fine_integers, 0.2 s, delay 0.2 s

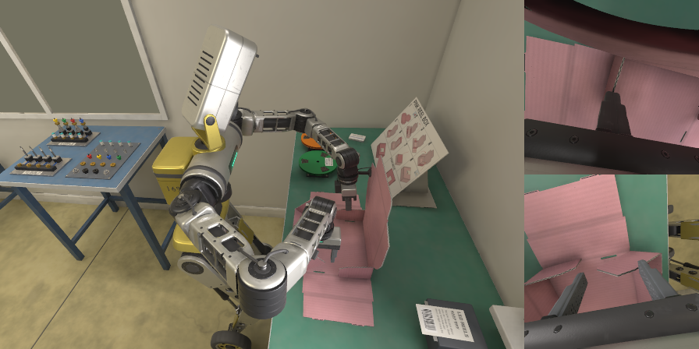R 375 -172 106, 0 0 -100, -100 2 0, 76. L 490 67 76, 12 -11 -99, -2 -99 11, 0. Base. Camera 332 -671 858, -15 75 -64, 99 13 -8
37459,-17209,10563,21934,-22448,-43,7605,48991,6733,7584,30250,-269,1821,0,0,0,0

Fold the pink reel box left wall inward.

41580,-17104,9466,21947,-22449,-10,7595,49344,6762,7151,30258,-249,1926,24,-1,5,5
